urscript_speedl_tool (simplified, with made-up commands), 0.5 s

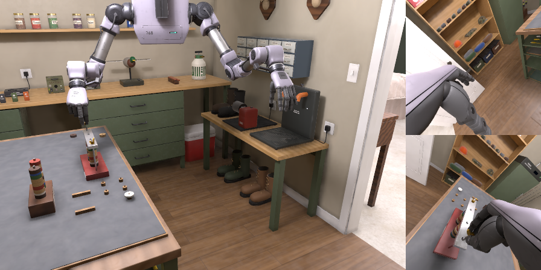R -488 388 1170, 0 100 0, 30 0 -95, 6, tips 15 35 124, 21 55 125, 5 56 126, -12 43 56, -28 40 51. L 312 330 1215, 0 100 0, -21 0 98, 96, tips 15 12 123, 26 -105 124, 5 -106 125, -16 -106 122, -40 -102 103. Base. Camera 584, 0 36 93, 100 0 0

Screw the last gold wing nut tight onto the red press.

right: speedl(in_tool([0.011, 0.000, 0.020, 0.00, 0.00, 0.00]), a=5)
right: rq_move(255)
right: set_thumb([0.000, 0.000, 0.000])
right: set_index([0.000, 0.000, 0.000])
right: set_middle([0.000, 0.000, 0.000])
right: set_ring([0.000, 0.000, 0.000])
right: set_little([0.000, 0.000, 0.000])
left: speedl(in_tool([0.000, 0.000, 0.000, 0.00, 0.00, 0.00]), a=5)
left: rq_move(0)
left: set_thumb([0.000, 0.000, 0.000])
left: set_index([0.000, 0.000, 0.000])
left: set_middle([0.000, 0.000, 0.000])
left: set_ring([0.000, 0.000, 0.000])
left: set_little([0.000, 0.000, 0.000])
set_base([0.000, 0.000, 0.000])
